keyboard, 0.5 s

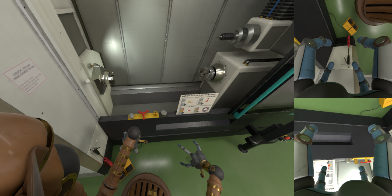R 372 976 262, -20 77 61, -78 -50 37, 195, tips 0 -110 179, 110 0 179, 0 109 179, -109 0 179. L -147 870 303, -23 97 12, 59 23 -77, 113, tips 0 72 179, 61 0 179, 0 -61 179, -61 0 179. Base. Head 14 46. Camera 1334, 0 72 70, 100 0 0

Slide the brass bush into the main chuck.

R> d63 f41 s61 i15 e8 j8 L> a1 f10 s54 k3 e9 j2 x45 thumb 0 -21 0 index -19 0 0 middle 0 19 0 ring 19 0 0
